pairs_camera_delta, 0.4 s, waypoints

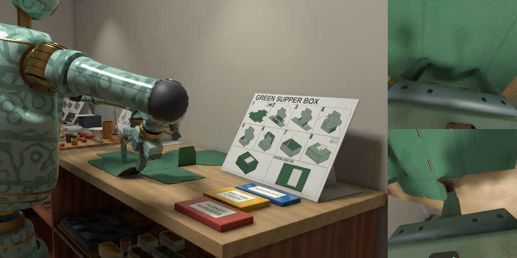R -169 118 1261, -30 80 51, 51 59 -63, 0. L -208 112 1519, 0 99 13, -81 8 -58, 110. Base. Camera 327, 0 -99 -13

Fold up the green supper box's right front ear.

R: position x=-36 y=-28 z=+50 rotation rx=+3.9 ry=-0.4 rz=+3.2 grip=+1 | L: position x=+0 y=+10 z=+0 rotation rx=+0.0 ry=-0.2 rz=-0.3 grip=+1 | base forward=+0 left=+0 turn_left=+0.0
